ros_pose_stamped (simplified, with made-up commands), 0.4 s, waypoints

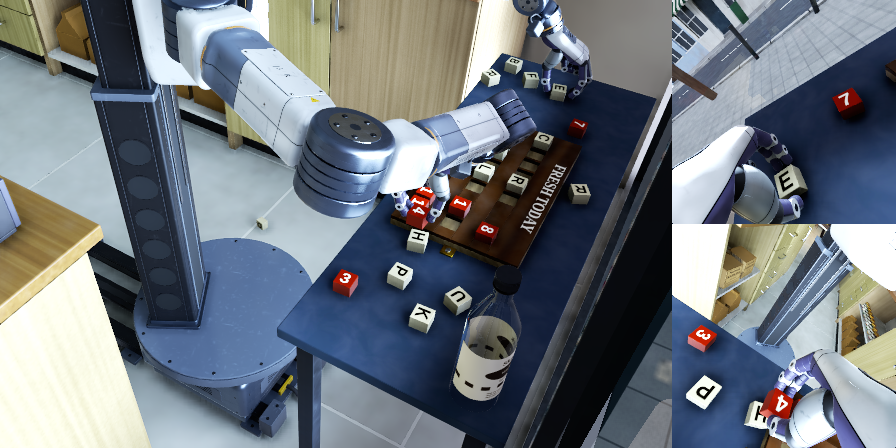R 401 -268 835, 1 -7 -100, -87 50 -5, 26, tips 15 26 124, 24 67 125, 6 66 125, -10 41 57, -22 42 51. L 753 200 781, 0 0 -100, -96 29 0, 39, tips 15 -20 124, 23 -74 126, 6 -74 125, -10 -40 65, -21 -39 59. Base. Camera 257 -1086 1588, 1 72 -69, 100 1 3
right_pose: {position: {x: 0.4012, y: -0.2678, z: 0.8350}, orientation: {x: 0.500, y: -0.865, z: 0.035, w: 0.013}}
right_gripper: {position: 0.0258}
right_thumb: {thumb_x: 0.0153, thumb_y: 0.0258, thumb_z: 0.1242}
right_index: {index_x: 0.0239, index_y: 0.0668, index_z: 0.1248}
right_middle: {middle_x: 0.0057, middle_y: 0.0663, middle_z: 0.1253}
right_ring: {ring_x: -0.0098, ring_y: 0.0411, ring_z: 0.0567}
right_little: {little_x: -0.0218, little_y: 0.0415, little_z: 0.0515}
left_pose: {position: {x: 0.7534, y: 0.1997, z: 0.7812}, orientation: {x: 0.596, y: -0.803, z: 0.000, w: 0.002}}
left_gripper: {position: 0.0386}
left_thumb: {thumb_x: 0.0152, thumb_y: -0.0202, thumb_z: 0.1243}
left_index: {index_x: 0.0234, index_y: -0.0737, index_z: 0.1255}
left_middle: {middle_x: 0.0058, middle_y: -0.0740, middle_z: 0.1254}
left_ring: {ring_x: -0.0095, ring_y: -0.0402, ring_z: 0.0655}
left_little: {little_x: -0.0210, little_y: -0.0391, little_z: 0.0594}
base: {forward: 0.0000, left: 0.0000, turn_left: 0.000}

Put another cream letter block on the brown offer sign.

right_pose: {position: {x: 0.4613, y: -0.2356, z: 0.8286}, orientation: {x: 0.498, y: -0.864, z: 0.066, w: 0.017}}
right_gripper: {position: 0.0109}
right_thumb: {thumb_x: 0.0156, thumb_y: 0.0392, thumb_z: 0.1212}
right_index: {index_x: 0.0233, index_y: 0.0610, index_z: 0.1232}
right_middle: {middle_x: 0.0054, middle_y: 0.0584, middle_z: 0.1224}
right_ring: {ring_x: -0.0103, ring_y: 0.0435, ring_z: 0.0555}
right_little: {little_x: -0.0216, little_y: 0.0420, little_z: 0.0511}
left_pose: {position: {x: 0.7533, y: 0.1997, z: 0.7812}, orientation: {x: 0.596, y: -0.803, z: 0.000, w: 0.002}}
left_gripper: {position: 0.0384}
left_thumb: {thumb_x: 0.0151, thumb_y: -0.0200, thumb_z: 0.1243}
left_index: {index_x: 0.0234, index_y: -0.0741, index_z: 0.1256}
left_middle: {middle_x: 0.0058, middle_y: -0.0738, middle_z: 0.1253}
left_little: {little_x: -0.0216, little_y: -0.0393, little_z: 0.0592}
